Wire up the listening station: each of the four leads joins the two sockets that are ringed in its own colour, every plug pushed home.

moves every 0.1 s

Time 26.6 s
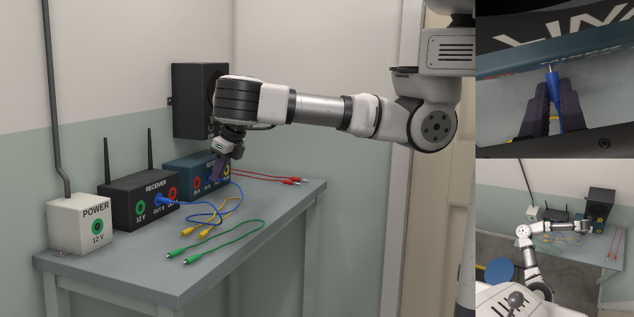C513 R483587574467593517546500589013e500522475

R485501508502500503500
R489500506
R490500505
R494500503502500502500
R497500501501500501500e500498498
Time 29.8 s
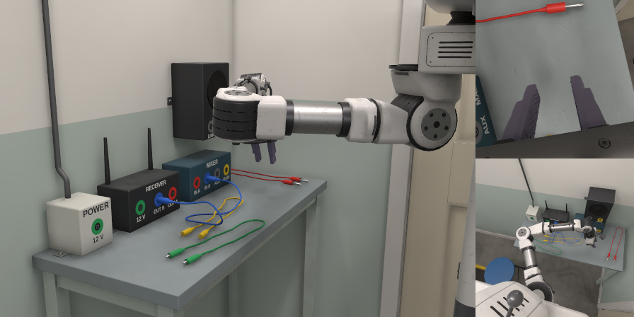C513 R521576583521593532583500445036e499529473

R524503513500535500500e498511530
R523502514500535500500e499510535
R523501515500535500500e500505537
R522504515500535500500e503505541
R520504518500535500500e505503544
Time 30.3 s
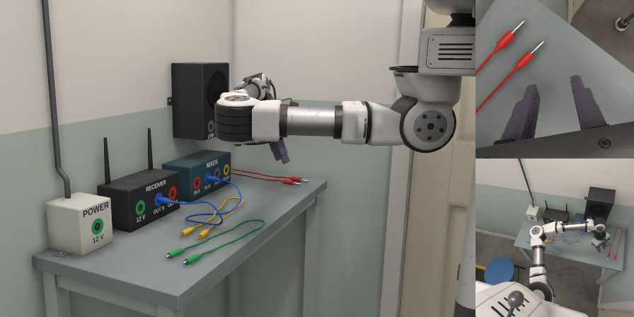C513 R533577591536593512532500405036e499533492

R518504520500535500500
R515505521500535501500
R510506523500535500500e515500549
R502507524500535500500e518498548
R495508524501534500500e520499546
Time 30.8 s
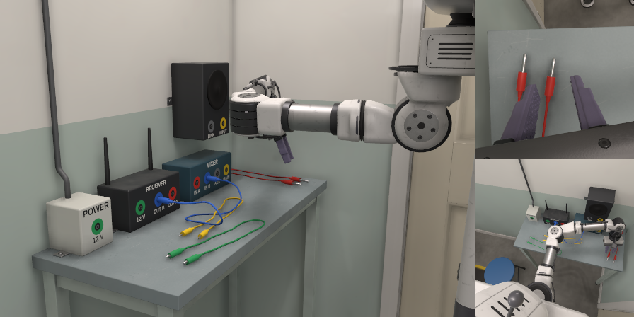C513 R539580602536593490473500404036e506534518

R487508521501531500500e519498539
R482507517500526501500
R487503510500515501500
R495501503501505500500
hold
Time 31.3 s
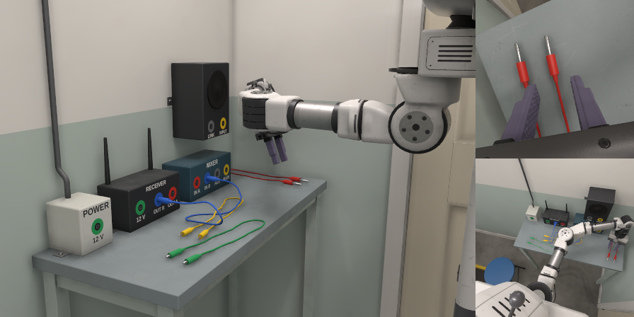C513 R533583609530593477440500420036e514534532

hold
R506515498500499501490
R511529495
R510530494
R508524495500499500500e498512495
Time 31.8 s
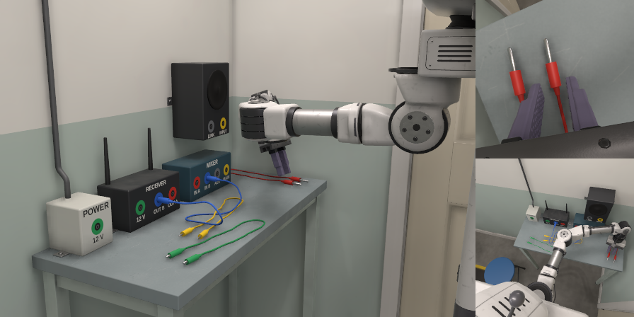C513 R536592607530593478441500420026e513539530

R507518496e499508497
R504513497e499505498
R502508498
hold
R500500500
R500500500500500500475
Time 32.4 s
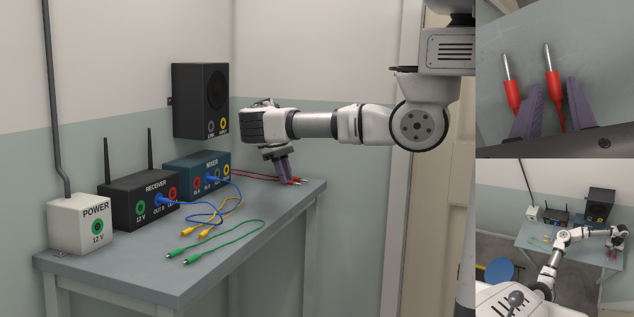C513 R538598606530593478441500419026e512542529

hold
hold
hold
hold
hold
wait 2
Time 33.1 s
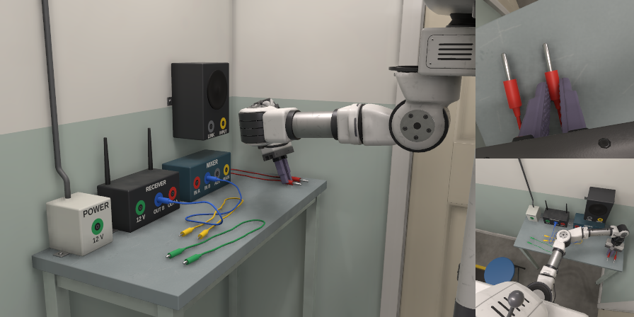C513 R538598606530593478441500419012e512542529

R506489496500496500500
R510479491500491500500
R509475487500480500500e486491475
R505477485500470499500e483494466
R499480484500465499500e482494459
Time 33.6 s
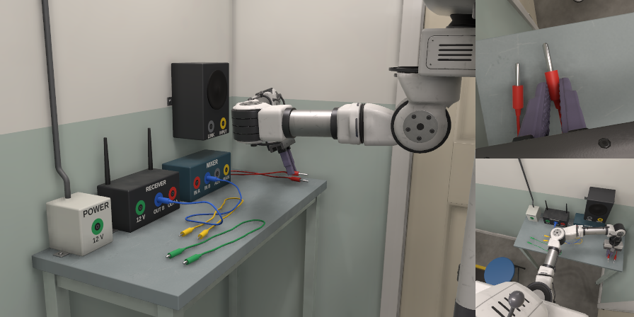C513 R542589601535593488466500406012e507539519

R494482483500463500500
R489485482500463500500
R486487482500464500500e489496456
R483491482500464499500e491493455
R481493483500464499500
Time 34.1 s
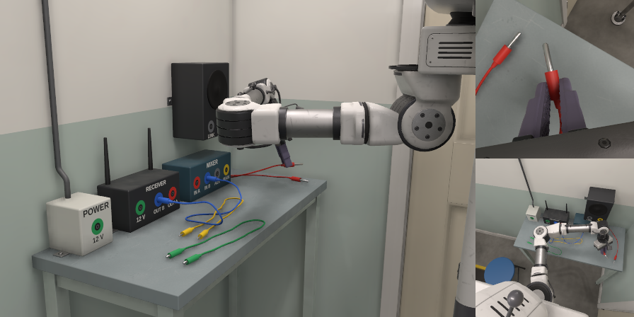C513 R536581591535593513533501406012e500536495

R480495483499464500500
R479494484499464500500e498490462
R479496485500463500500e500489463
R478498485500463500500e502487468
R478499486500464500500
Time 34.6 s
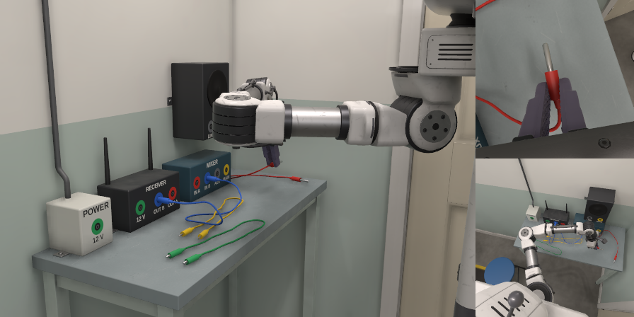C513 R524579583519593532586501448012e499531475

R477499486500464500500
R477499486500464500500
R477500486499463500500
R476501487499463500500e503484490
R476501488500463500500e503483493
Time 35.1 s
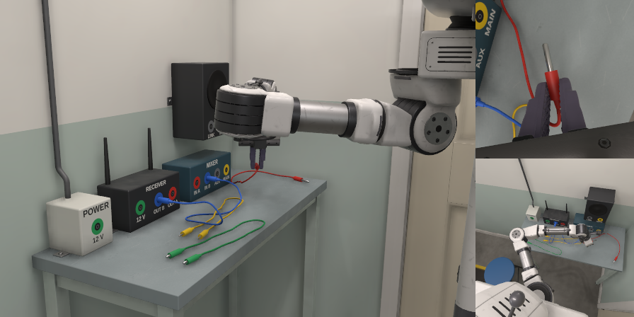C513 R511578575495593537599500514012e501524465

R476501488500464500500
R475502488500464500500
R475502489500463500500
R476503489500464500500e499493506
R475504490500467500500e499494508
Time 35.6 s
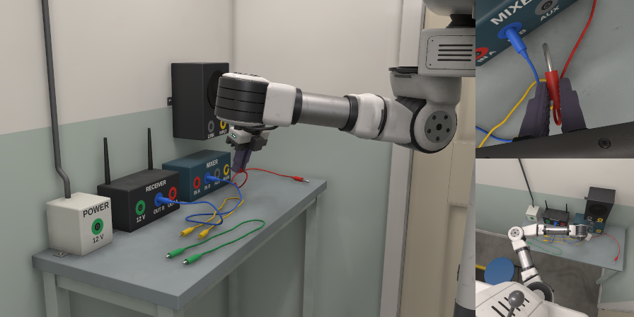C513 R498580569473593525569500573012e501520465

R476505492500472500500e499496509
R485504495500483500500e500497506
R495501498500494500500e500499502
hold
R501500500500500500500
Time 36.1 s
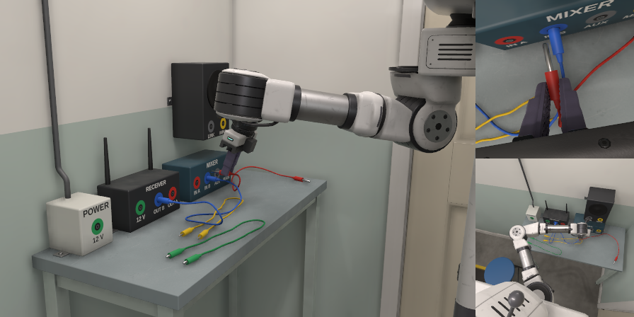C513 R491581567467593517546500589012e501519467

hold
hold
hold
hold
hold
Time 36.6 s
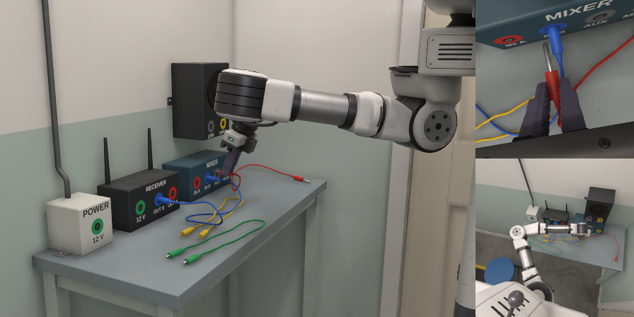C513 R492581567467593517546500589012e501519467

hold
hold
R494506491
R488512481
R486513480
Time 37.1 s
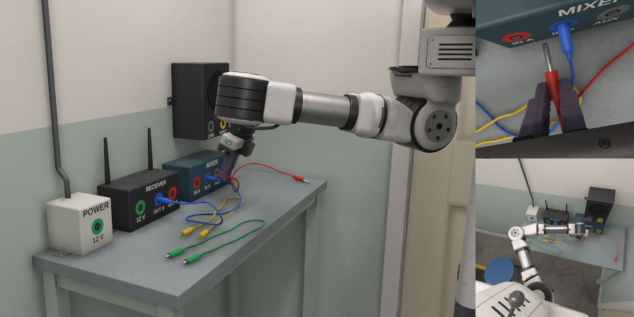C513 R489584563467593517546500589012e502521463

R487510484
R488507491e502501491
R489504496
R492502499
R494501501
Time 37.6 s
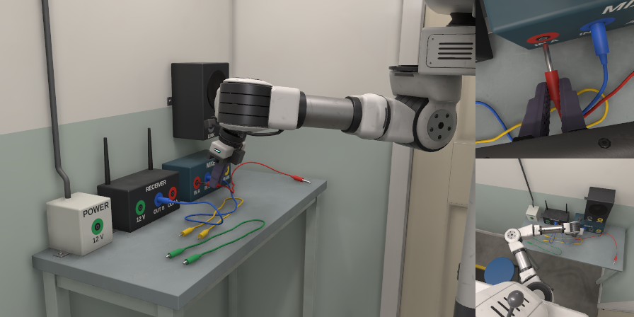C513 R483587558467593517546500589012e502522458

R495500503
R494500504
R491500505
R488500506
R487500507
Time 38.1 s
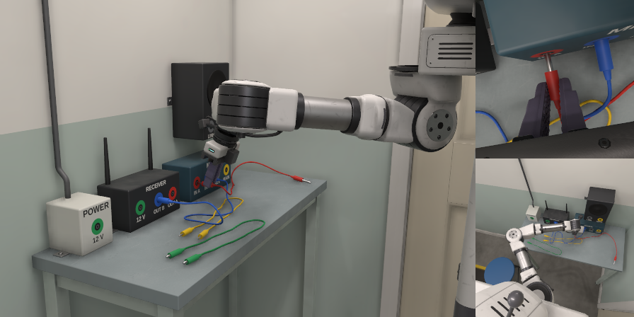C513 R479587560468593517546500589012e502523461

R486500508
R485500508501500502500e499498506
R481500510502500504500
hold
hold
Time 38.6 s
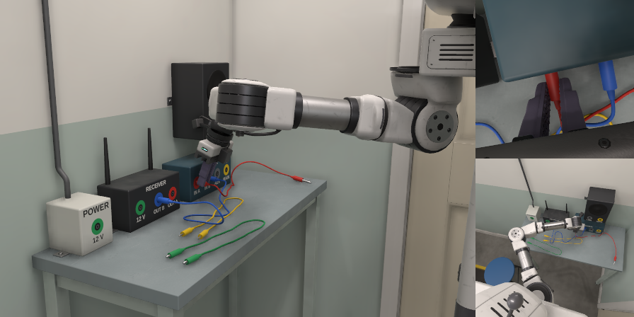C513 R475587562468593516546501589012e501523464

R494499503502500502500
R498499501
hold
R499499501501500501500
hold
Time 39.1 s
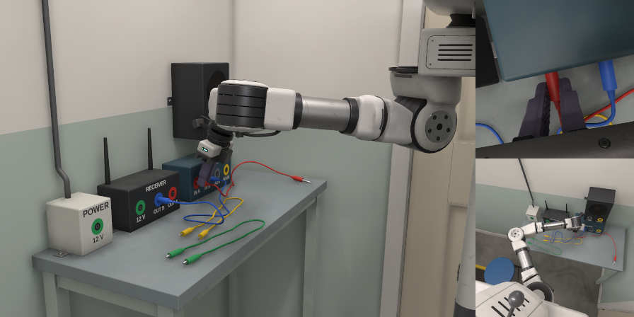C513 R475587562467593517546500589012e501523463

hold
R498499501501500501524
hold
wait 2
R500500501500500500500
hold
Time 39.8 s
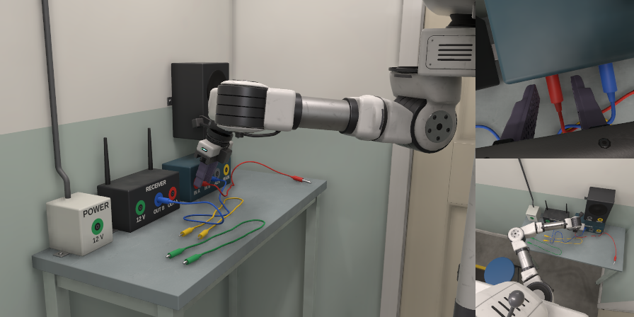C513 R475587563467593517546500589036e501523463

R503494499
R508483497
R516477496500506500500
R525478498500516500500e505488487
R531484501500525500500e505492486
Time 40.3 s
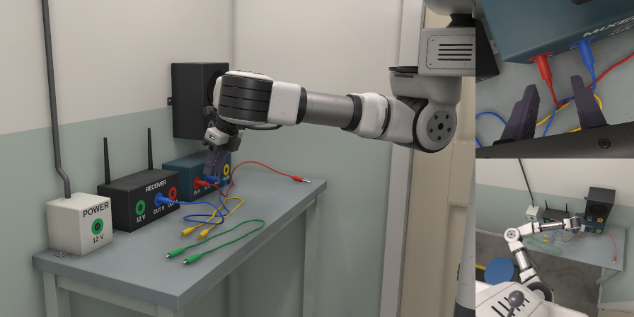C513 R482579561469593521555500583036e503519459

R532490505499530500500e503500487
R531494507499533500500e502504490
R531497509500535500500e501507495
R530498510500535500500e500507496
R530498512500535500500
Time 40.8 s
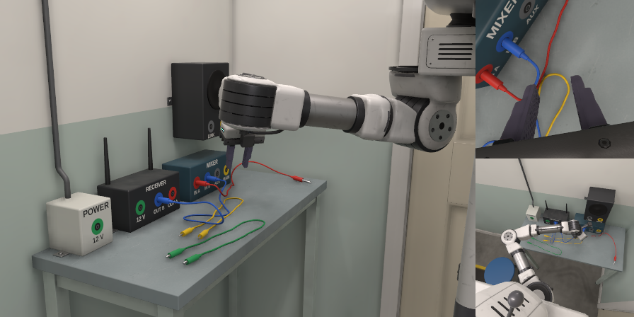C513 R499575565485593534593501536036e504521455

R530499514500535501500
R529500515500534501500
R527500516500534500500e494511517
R527500518500535500500e494508522
R526501519500535501500e494509527
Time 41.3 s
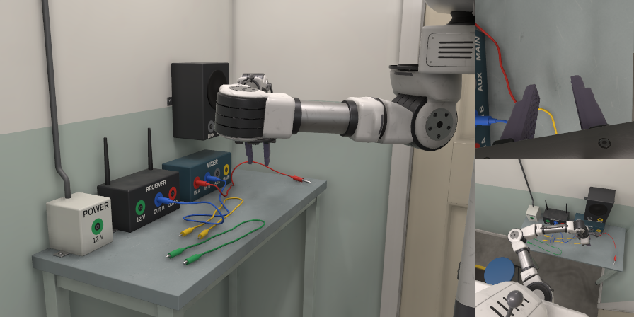C513 R514575574508593537596502472036e501526463

R525502519500535501500e494513529
R524501521501534500500e495511533
R524502522501534500500e495509538
R522502523500535500500e497508542
R521502524500535500500e500506545
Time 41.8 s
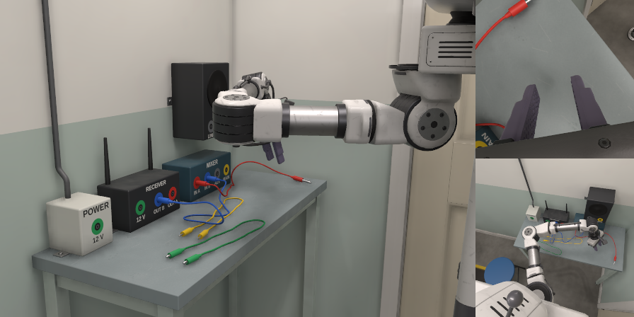C513 R527576585528593525560503420036e499532482

R520503525501534500500e502505546
R518502526501534501500
R516502527501535501500
R515504528501535500500
R512505529501534500500e516499552
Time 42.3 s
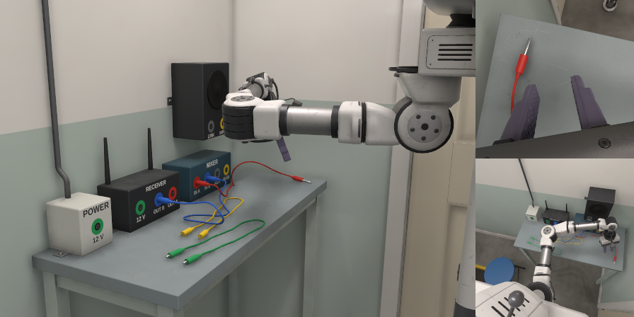C513 R538578601538593501492504400036e503535509

R510505530501534500500e520495552
R508507530501532500500
R505510528501528500500
R502510521501520500500
R501505510
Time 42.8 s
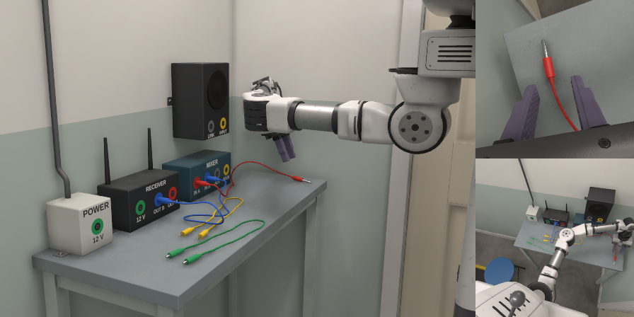C513 R541582614535592484448505415036e515535533

hold
R499500499
R499500500500500500500
hold
R500500500
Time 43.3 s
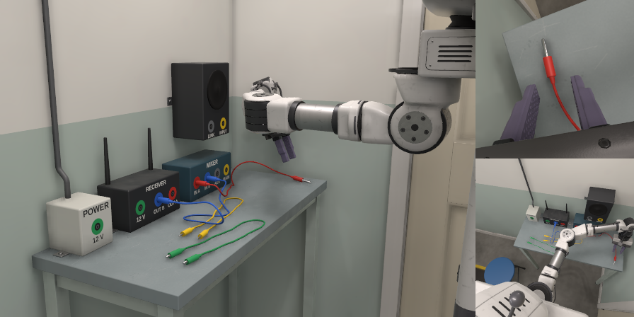C513 R541582615534593484446505416036e515535534

R504508500502499503490
R511521500506497506500e492504487
R514528499508496507500
R511527498506497506500
R507521499503498503500
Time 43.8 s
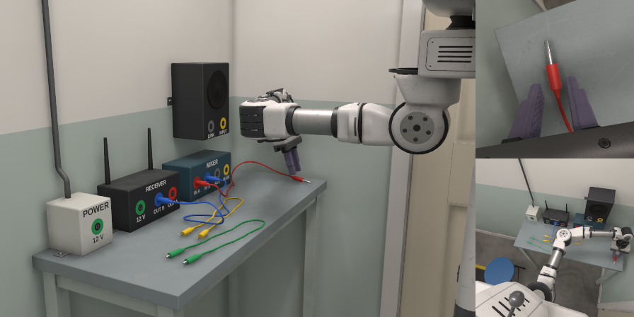C513 R546593614526596494450508414026e512538529

R504516500
R503511500501500500500
hold
R500501499
hold
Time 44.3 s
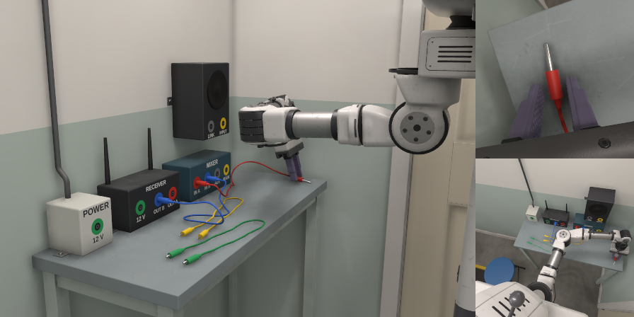C513 R547597614525597496450509414026e512541529

R500501500500500500474
hold
hold
hold
hold
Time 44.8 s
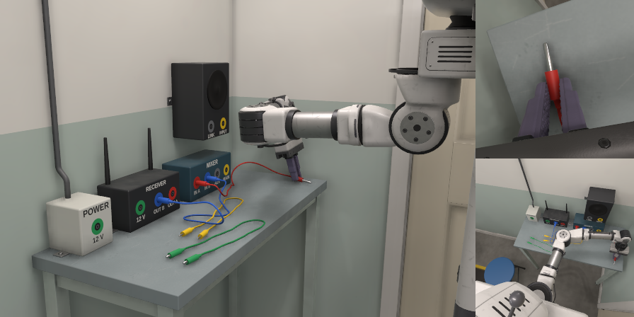C513 R547597614525597496450509414013e512541529

hold
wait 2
R498486496
R495472490499497500500
R490469482499484500500e487486478
R486475476499471499500e482488465
